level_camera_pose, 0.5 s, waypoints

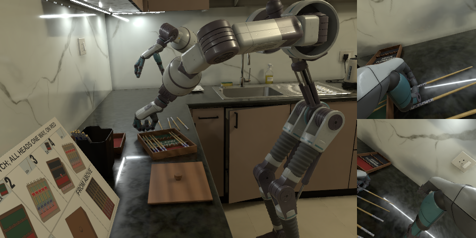R -164 217 1689, 0 100 0, -98 0 -18, 119, tips 21 -14 152, 30 130 154, 6 130 154. L -179 461 1406, -6 96 28, 96 -2 27, 0, tips 25 -50 133, 27 -70 135, 9 -55 81. Base. Camera 1284, -1 28 96, 100 4 0
R459554672500600500402500482119t500500500i500500500m500500500 L455615602494596528596498527000t500500500i500500500m500500500 B500500500

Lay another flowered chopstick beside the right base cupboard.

L455618602494596528596498527000t501498499i500503499m500501501
